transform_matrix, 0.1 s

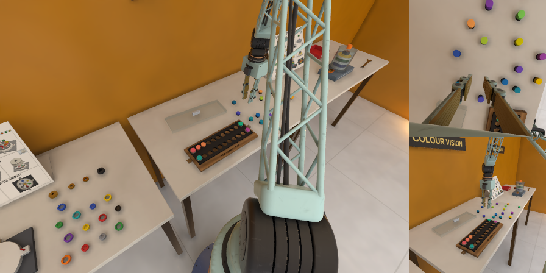R 648 -587 935, -1 2 -100, -100 0 1, 38. Camera 43 165 1645, 53 -38 -76, -58 -81 0
matrix: 0.002 -1.000 -0.007 0.648 -1.000 -0.002 0.019 -0.587 -0.019 0.007 -1.000 0.935; gripper: 0.038

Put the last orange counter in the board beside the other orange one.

matrix: 0.002 -1.000 0.004 0.663 -1.000 -0.002 -0.003 -0.642 0.003 -0.004 -1.000 0.934
